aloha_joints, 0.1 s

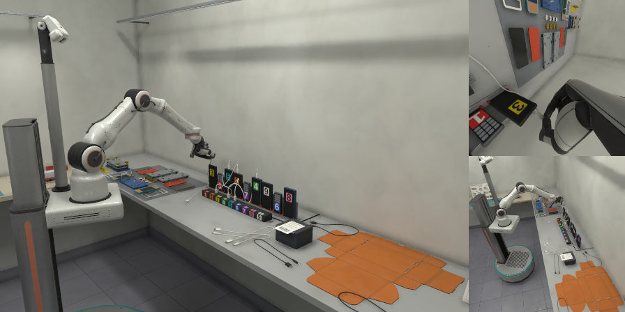R joints -32 47 79 -90 -23 8, 759 499 979, 82 16 -55, -33 91 -23, 0, tips 24 56 155, 27 74 157, 9 64 89, -15 61 79, -32 59 72. Torso joints 577. Base. Camera 106 -1651 1538, 34 91 -24, 94 -35 -1
[-0.562, 0.817, 1.376, -1.570, -0.396, 0.138, 0.00, 0.024, 0.056, 0.155, 0.027, 0.074, 0.157, 0.009, 0.064, 0.089, -0.015, 0.061, 0.079, -0.032, 0.059, 0.072, 0.577, 0.000, 0.000, 0.000]

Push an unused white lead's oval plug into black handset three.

[-0.559, 0.817, 1.377, -1.565, -0.398, 0.132, 0.00, 0.024, 0.062, 0.152, 0.027, 0.069, 0.154, 0.009, 0.063, 0.089, -0.014, 0.061, 0.079, -0.031, 0.059, 0.072, 0.577, 0.000, 0.000, 0.000]
